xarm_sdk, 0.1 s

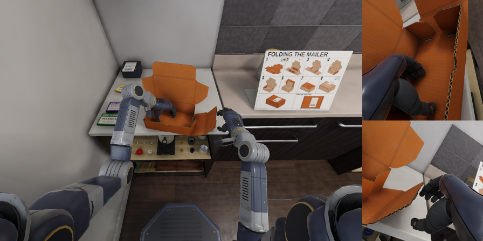R 501 -192 59, 57 16 -81, 82 -6 56, 50, tips 15 14 125, 21 79 126, 4 79 126, -13 80 121, -27 82 109. L 563 68 17, 4 1 -100, -43 90 -1, 63, tips 15 -5 124, 22 -83 125, 4 -83 125, -12 -85 122, -28 -86 109. Base. Camera 104 -2 554, 63 -1 -77, -2 -100 0
right.set_servo_cartesian([501.0, -192.2, 59.4, 145.1, -9.7, 92.5])
right.set_gripper_position(440)
right.move_thumb(14.9, 14.3, 124.8)
right.move_index(20.7, 79.0, 125.7)
right.move_middle(3.8, 79.0, 125.6)
right.move_ring(-12.6, 79.9, 121.3)
right.move_little(-27.4, 81.9, 109.5)
left.set_servo_cartesian([563.0, 68.0, 16.8, -179.3, 2.2, -154.5])
left.set_gripper_position(560)
left.move_thumb(14.9, -5.0, 123.8)
left.move_index(21.5, -83.3, 125.0)
left.move_middle(3.8, -83.2, 125.0)
left.move_ring(-12.3, -84.8, 121.6)
left.move_little(-27.8, -86.5, 109.0)
base.move(0.0, 0.0, 0.0)

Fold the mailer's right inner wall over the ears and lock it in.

right.set_servo_cartesian([508.9, -191.5, 46.8, 146.3, -11.5, 87.2])
right.move_thumb(15.0, 14.1, 124.8)
right.move_index(20.7, 78.4, 125.7)
right.move_middle(3.9, 79.0, 125.8)
right.move_ring(-12.5, 79.8, 121.3)
right.move_little(-27.4, 81.7, 109.4)
left.set_servo_cartesian([562.4, 69.0, 0.6, -179.3, 1.9, -154.7])
left.set_gripper_position(422)
left.move_thumb(14.9, -14.9, 124.1)
left.move_index(21.3, -82.6, 125.3)
left.move_middle(3.8, -82.2, 125.0)
left.move_ring(-12.2, -84.8, 121.4)
left.move_little(-27.9, -86.5, 109.0)
